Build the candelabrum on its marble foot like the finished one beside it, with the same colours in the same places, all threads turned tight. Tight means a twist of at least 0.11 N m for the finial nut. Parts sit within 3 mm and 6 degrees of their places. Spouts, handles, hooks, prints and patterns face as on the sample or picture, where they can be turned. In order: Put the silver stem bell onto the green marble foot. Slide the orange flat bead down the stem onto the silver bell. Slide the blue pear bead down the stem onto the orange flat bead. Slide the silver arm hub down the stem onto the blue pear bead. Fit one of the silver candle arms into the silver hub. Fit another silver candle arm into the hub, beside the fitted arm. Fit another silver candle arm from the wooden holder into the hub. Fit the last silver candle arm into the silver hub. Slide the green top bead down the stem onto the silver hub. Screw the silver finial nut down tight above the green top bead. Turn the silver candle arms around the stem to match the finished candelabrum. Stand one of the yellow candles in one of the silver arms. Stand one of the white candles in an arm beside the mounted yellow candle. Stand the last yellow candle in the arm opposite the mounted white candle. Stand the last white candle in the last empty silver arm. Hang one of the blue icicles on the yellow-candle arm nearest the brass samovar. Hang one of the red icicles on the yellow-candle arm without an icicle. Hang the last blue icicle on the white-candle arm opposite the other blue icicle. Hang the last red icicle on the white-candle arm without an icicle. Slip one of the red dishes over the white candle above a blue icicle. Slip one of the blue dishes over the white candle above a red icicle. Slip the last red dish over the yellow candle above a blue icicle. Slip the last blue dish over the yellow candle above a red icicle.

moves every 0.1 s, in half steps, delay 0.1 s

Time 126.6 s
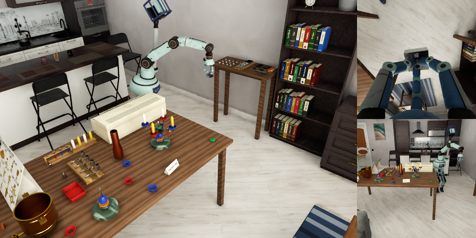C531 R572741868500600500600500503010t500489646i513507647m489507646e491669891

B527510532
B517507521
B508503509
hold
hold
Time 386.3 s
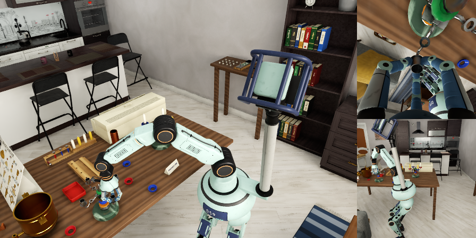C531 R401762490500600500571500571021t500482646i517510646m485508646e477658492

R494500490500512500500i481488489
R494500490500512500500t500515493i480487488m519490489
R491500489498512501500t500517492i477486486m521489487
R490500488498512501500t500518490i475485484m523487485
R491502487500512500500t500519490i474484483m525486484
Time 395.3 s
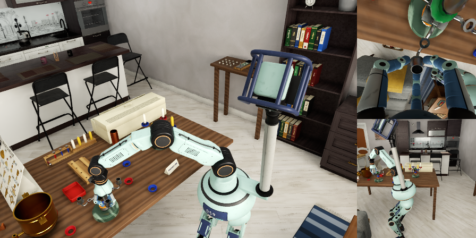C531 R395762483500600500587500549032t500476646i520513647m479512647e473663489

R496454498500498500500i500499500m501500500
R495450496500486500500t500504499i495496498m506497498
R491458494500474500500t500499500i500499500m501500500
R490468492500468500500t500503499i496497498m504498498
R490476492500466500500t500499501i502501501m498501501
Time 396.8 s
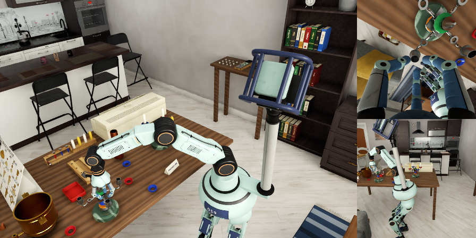C531 R395748487500600500570500572030t500477647i520511647m480511647e477661493

B456504481
B450505479
B444506476
B439506475
B435506473
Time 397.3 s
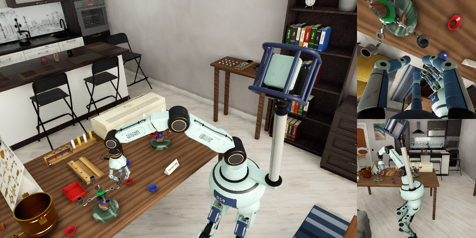C531 R411748519500600500575500566030t500477647i520511647m480511647e492661516

B432507471
B432508471
B431508471
B432507471
B434506472
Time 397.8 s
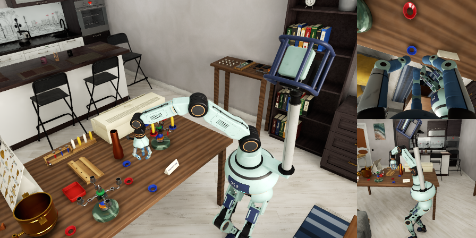C531 R438748561500600500582500557030t500477647i520511647m480511647e518661550

B438506474
B443506476
B449505478
R498500497 B455504481
B464504485
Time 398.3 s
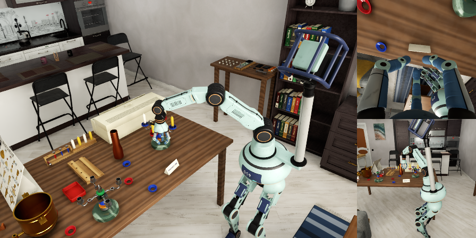C531 R466748597500600500587501549030t500477647i520511647m480511647e547661581

B472503488
B481502492
B490501496
B496500500
B495499505
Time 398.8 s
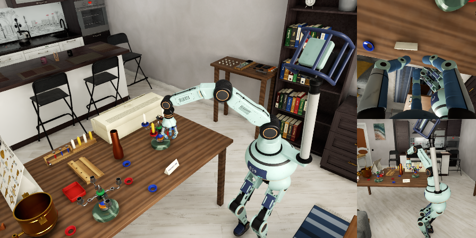C531 R474748606500600500588501547030t500477647i520511647m480511647e555661587

B489498511
B482497517
B475496523
B470495528
B465494533
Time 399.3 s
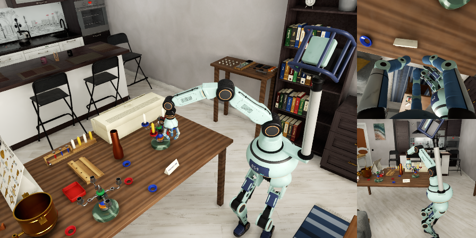C531 R478748604500600500585500552030t500477647i520511647m480511647e559661590

B459493539
B454492544
B450491548
B446490552
B443489555
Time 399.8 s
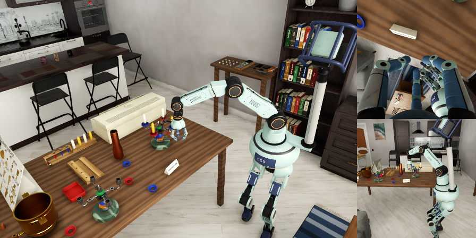C531 R492748600500600500575500566030t500477647i520511647m480511647e575661601

B439488559
B436488562
B434487565
B431486567
B429486568
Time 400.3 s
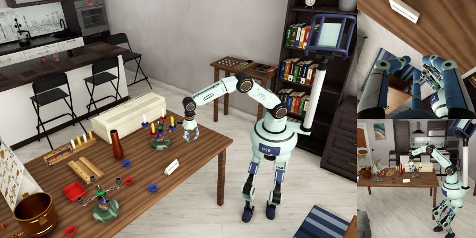C531 R509748597500600500559500581030t500477647i520511647m480511647e589661615

B428486570
B429485570
B429485569
B429486569
B430486568
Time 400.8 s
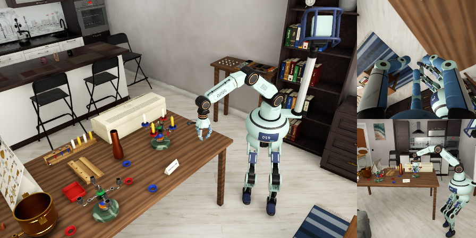C531 R530748601500600500536500593030t500477647i520511647m480511647e603661638

B431486567
B432486566
B434487563
B437488560
B441489558
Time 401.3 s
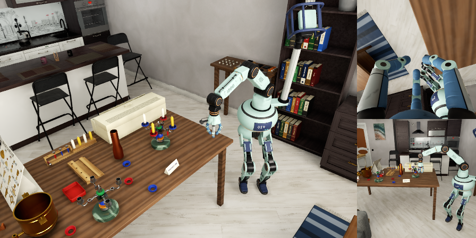C531 R549748609500600500512500599030t500477647i520511647m480511647e610661662

B445490554
B449491549
B454492545
B458492541
B463493536
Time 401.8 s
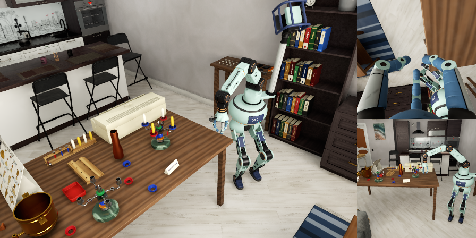C531 R562748617500600500493500600030t500477647i520511647m480511647e611661682

B468495530
B474496524
B481497519
B487498513
B492499508
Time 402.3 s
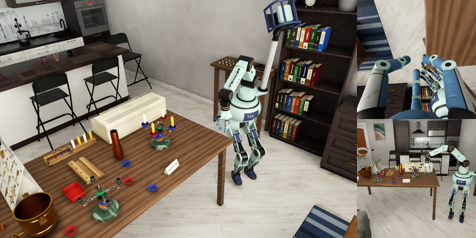C531 R567748623500600500483500599030t500477647i520511647m480511647e610661693

hold
hold
hold
hold
hold
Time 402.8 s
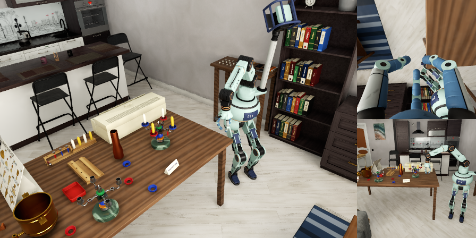C531 R568748623500600500482500598030t500477647i520511647m480511647e610661695

hold
B497500502
B493500504
B488500507
B484500509
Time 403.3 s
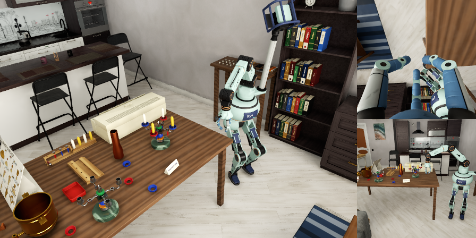C531 R568748624500600500481500598030t500477647i520511647m480511647e610661696

B480500511
B476500514
B472499516
B468499518
B464499520
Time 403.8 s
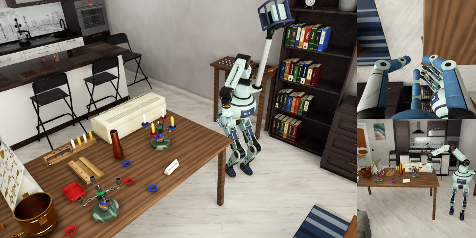C531 R570748632500600500476500597030t500477647i520511647m480511647e608661705

B460499523
B457499525
B454499527
B451499528
B447499530
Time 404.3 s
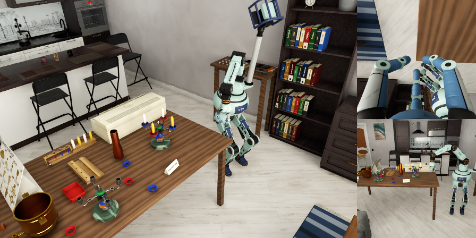C531 R572748647500600500468500595030t500477647i520511647m480511647e603661722

B444498532
B441498534
B439498535
B436498537
B434498537
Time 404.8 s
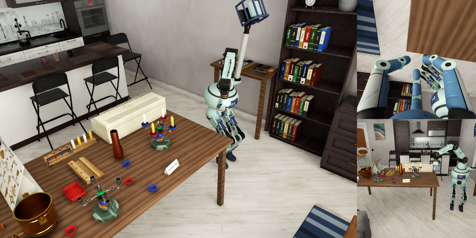C531 R572748668500600500456500590030t500477647i520511647m480511647e594661746

B432497538
B431497540
B428497541
B427497542
B427497542
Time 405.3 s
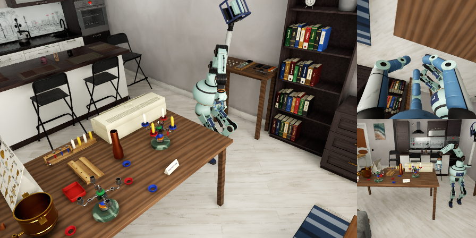C531 R569748693500600500443500582030t500477647i520511647m480511647e579661773

B426497542
B425497543
B424497544
B423497544
B424497543
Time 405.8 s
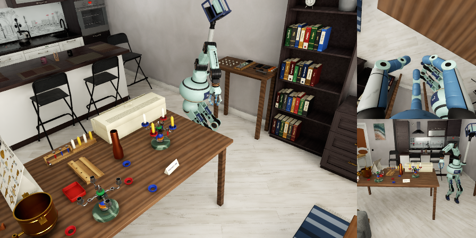C531 R562748719500600500430500572030t500477647i520511647m480511647e559661799

B425497543
B425497543
B426497543
B427497542
B428497541
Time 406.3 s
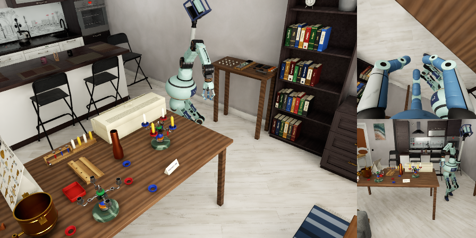C531 R550748743500600500420500560030t500477647i520511647m480511647e534661822

B429497540
B432498539
B434498538
B435498537
B438498535
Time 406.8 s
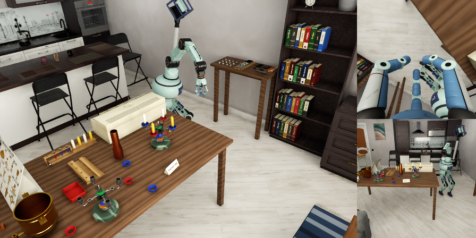C531 R536748763500600500412500547030t500477647i520511647m480511647e508661839

B440498535
B443498533
B446498531
B449499529
B453499527
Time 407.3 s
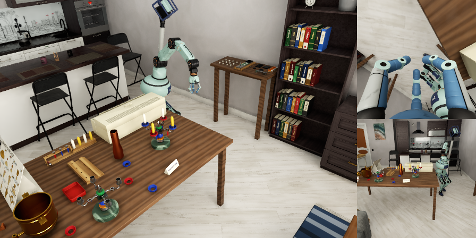C531 R522748778500600500407500535030t500477647i520511647m480511647e485661851

B455499526
B459499523
B462499521
B467499519
B471500517
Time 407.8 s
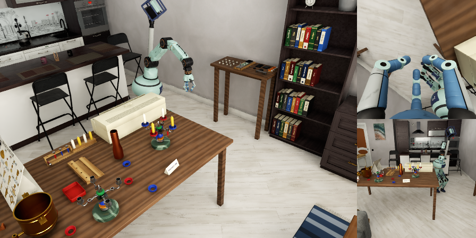C531 R511748788500600500404500527030t500477647i520511647m480511647e466661857

B474500515
B478500512
B483500510
B487500508
B491500505
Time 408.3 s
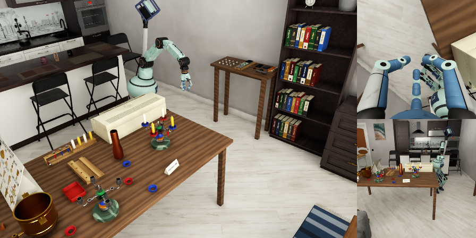C531 R504748793500600500402500522030t500477647i520511647m480511647e455661860

hold
B497499497
B491496487
B481494474
B471491459
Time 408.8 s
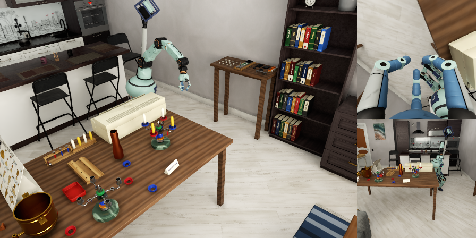C531 R499748791500600500403500524030t500477647i520511647m480511647e452661859

B462489447
B455487438
B450486432
B447485427
B448485426
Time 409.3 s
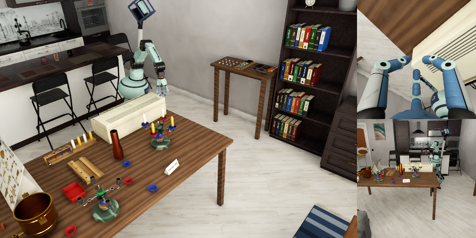C531 R447748769500600500411500545030t500477647i520511647m480511647e419661847

B449486428
B453487433
B458488440
B466490452
B474492464
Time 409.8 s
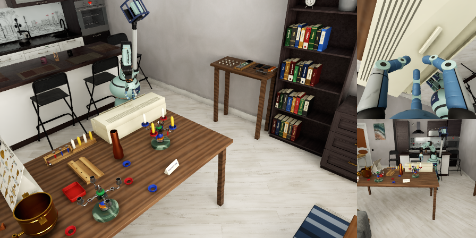C531 R384748760501600500425501566030t500477647i520511647m480511647e375661842

B483495476
hold
hold
hold
hold
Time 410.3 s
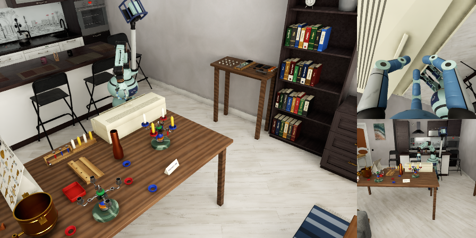C531 R370748761500600500428500570030t500477647i520511647m480511647e362661844

hold
hold
hold
hold
hold
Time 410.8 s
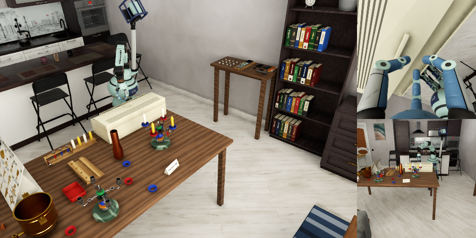C531 R370748761500600500428500570030t500477647i520511647m480511647e363661843

hold
B501498498
B503494496
B506488493
B508483489
B509479486
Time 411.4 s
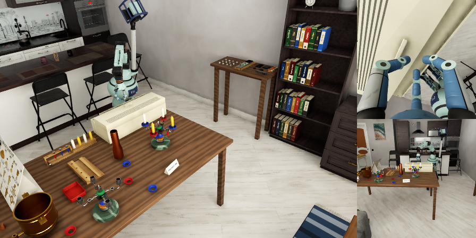C531 R366748755500600500430500571030t500477647i520511647m480511647e361661838

B511476484
B513472481
B514470479
B514467477
B515465476
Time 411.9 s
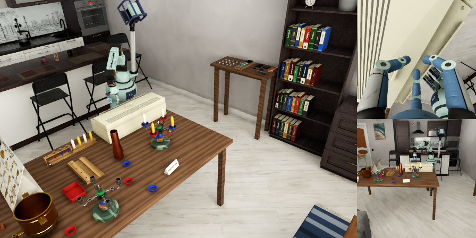C531 R354748740500600500435500576030t500477647i520511647m480511647e355661825

B516463475
B517462475
B517462475
B517463475
B516464475
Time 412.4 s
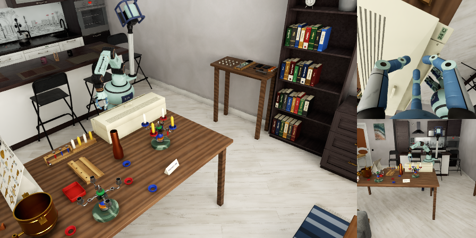C531 R334748719500600500442500582030t500477647i520511647m480511647e343661804

B515465476
B514467478
B513470480
B512474482
B511477484
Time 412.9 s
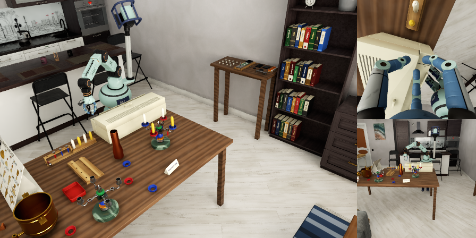C531 R313748701500600500450500586030t500477647i520511647m480511647e328661783

B509481487
B507485490
B504490493
B502495497
hold
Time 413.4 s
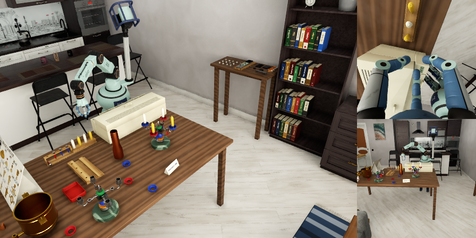C531 R305748695500600500453500588030t500477647i520511647m480511647e323661776

hold
hold
hold
hold
R504516488500498500500
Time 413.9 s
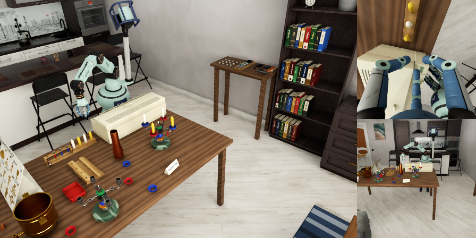C531 R305748695500600500453500588030t500477647i520511647m480511647e323661776

R508534476500494500500
R512558464500492500500
R515576457500490500500
R512584464500488500500
R509582473500488500500
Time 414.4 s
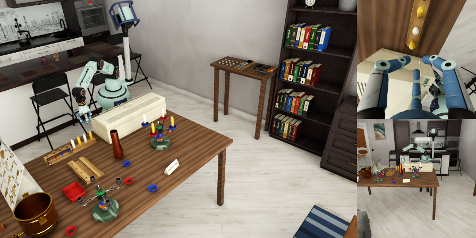C531 R308764686500600501446500584030t500477647i520511647m480511647e322674767

R506564487
R502540496500496500500
R500518500
hold
hold
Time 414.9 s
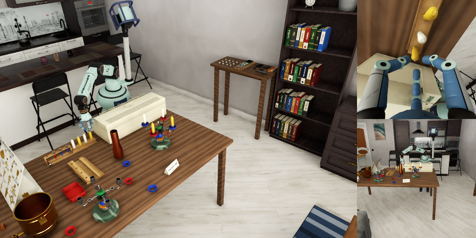C531 R309774684500600501442499582030t500477647i520511647m480511647e322680763

R500500500
R500502500
R503512498
R506524494
R506536494
R503542498
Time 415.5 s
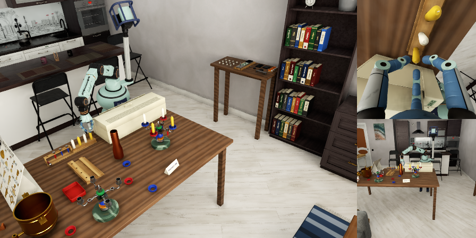C531 R309778684500600501443499582030t500477647i520511647m480511647e322682763

R502534499
R500524500
R500512500
hold
hold
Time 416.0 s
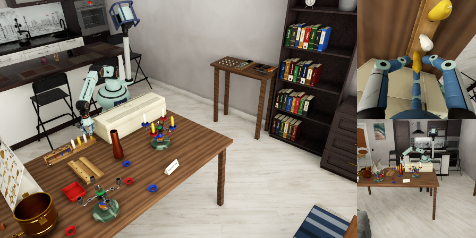C531 R310784683500600501443499582030t500477647i520511647m480511647e322686761

Rt500506500i496498500m504498500
hold
Rt500506500i495497500m504498500
Rt500506500i495497500m504497500
Rt500506500i495497500m504497500
Rt500506500i495497500m505497500
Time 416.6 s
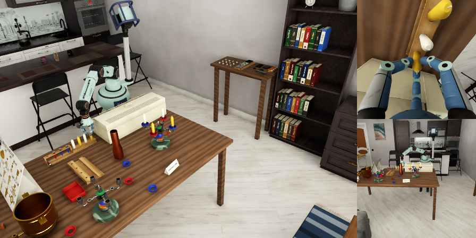C531 R310784683500600501443499582018t500485647i515509647m485509647e322686761

Rt500504497i494496496m506497496
Rt500509494i488493492m512493492
Rt500513492i483490489m517490489
Rm516491491
Rt500512494i484491491
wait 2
R500482500
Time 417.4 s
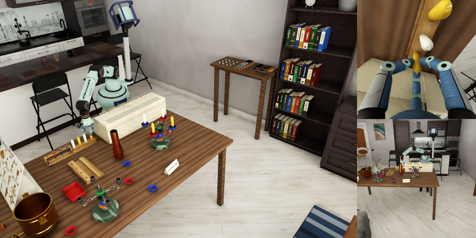C531 R310784683500600501443499582014t500486646i514508646m486508646e322686761

R500464500
R500452500498498501500
R499444503500496500500
R499428513500492500500
R497412521500490500500
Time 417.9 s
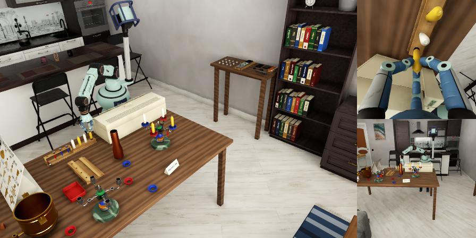C531 R310775684500600500441500581014t500486646i514508646m486508646e323681763

R496404531500488500500
R495404537500488500500
R497404540502488499500
R497406540502488499500
R495412537503488501500
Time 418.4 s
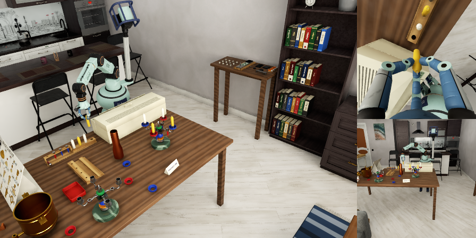C531 R309750692500600500433500574014t500486646i514508646m486508646e324663774

R496420534501490502500
R497442525500492500500
R498460516502494499500
R500482507
R500496500
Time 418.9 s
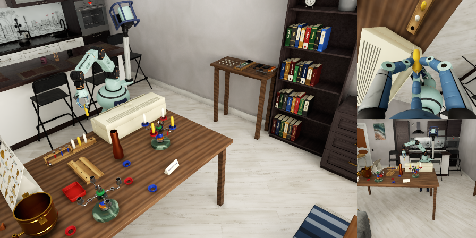C531 R308731700500600500427500568014t500486646i514508646m486508646e325653783

hold
hold
B500501501
Ri483492490 B498503507
B494506518
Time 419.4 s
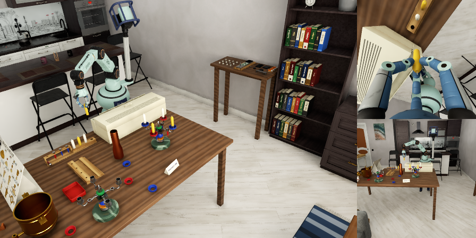C531 R308731700500600500426500568014t500486646i514508646m486508646e325653783

B490510532
B486515545
B482519555
R501498502 B479522563
B477523570
